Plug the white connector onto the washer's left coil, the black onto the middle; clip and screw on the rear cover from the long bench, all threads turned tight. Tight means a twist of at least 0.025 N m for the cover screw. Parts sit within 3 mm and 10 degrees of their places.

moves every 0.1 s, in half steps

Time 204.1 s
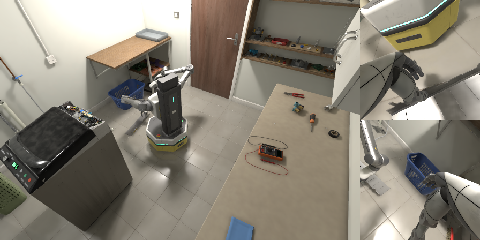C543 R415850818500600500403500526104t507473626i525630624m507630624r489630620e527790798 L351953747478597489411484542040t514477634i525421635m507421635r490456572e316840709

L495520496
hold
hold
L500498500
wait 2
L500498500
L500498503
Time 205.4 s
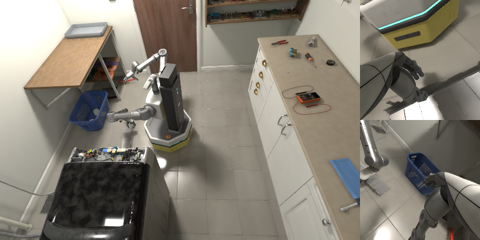C551 R316873714500600500404500471104t507473626i525630624m507630624r489630620e421813756 L298979619486597479402483488040t514477634i525421635m507421635r490456572e291866569

L496532491
L494542490502502499500
L496548489
L496546489503500501500e513536506
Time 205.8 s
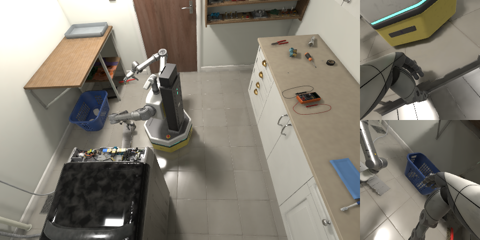C551 R316873714500600500404500471104t507473626i525630624m507630624r489630620e421813756 L297987617487597480402484489040t514477634i525421635m507421635r490456572e293873569

L496536491
L497522493
L499510498
hold
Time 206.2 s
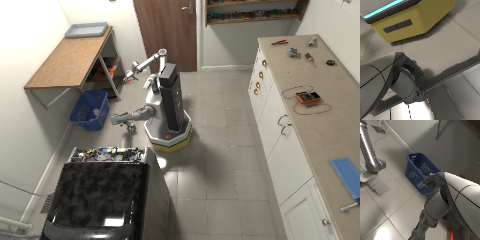C551 R316873714500600500404500471104t507473626i525630624m507630624r489630620e421813756 L297993616486597481402484488040t514477634i525421635m507421635r490456571e294877569

L500500500
Lt500499500i500502500m500501500
Lt501495500i500505500m500504500
hold
Li500505500m500504500
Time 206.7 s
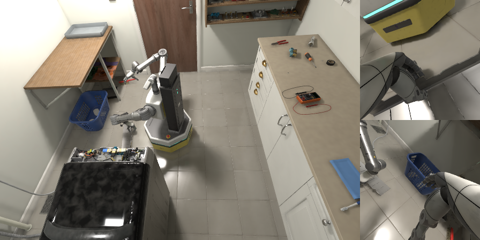C551 R316873714500600500404500471104t507473626i525630624m507630624r489630620e421813756 L297993616486597481402484489033t515474634i525425635m507424635r490456571e294877569

Lt500497500i500505500m500504500
Lt500497500i500505500m500504500
Li500505500m500504500
Lt500497500i500505500m500504500
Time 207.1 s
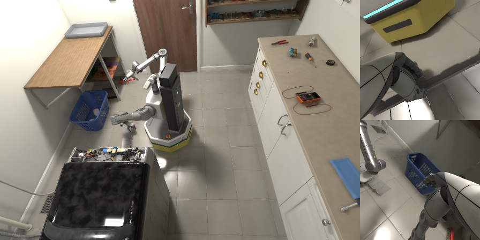C551 R316873714500600500404500471104t507473626i525630624m507630624r489630620e421813756 L297993616486597481402484489024t515470634i525431635m507428635r490456571e294877569

Lt501497500i500505500m500504500
Lt501497500i500505500m500504500
Lt501497500i500505500m500504500
Lt501497500i500505500m500504500
